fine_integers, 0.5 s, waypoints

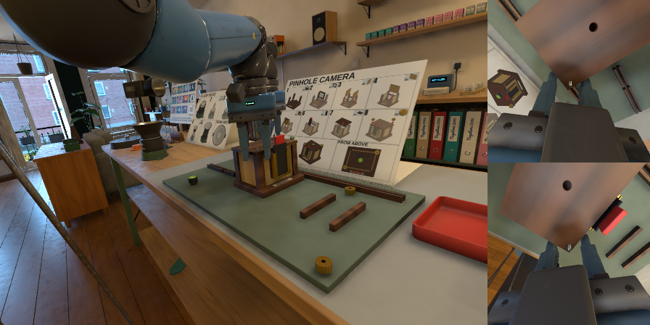R 456 12 113, 1 2 -100, 71 -70 -1, 35. L 583 105 112, -7 -6 -100, -71 70 0, 35. Base. Camera 147 -376 240, 55 78 -28, 79 -60 -11
45648,1211,11279,-28853,-12033,-339,3532,58282,10491,11179,11766,-28178,489,3503,0,0,0

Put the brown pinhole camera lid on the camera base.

45897,1262,12001,-28826,-11963,-670,4333,57975,10400,11028,11737,-28179,471,4304,23,20,4
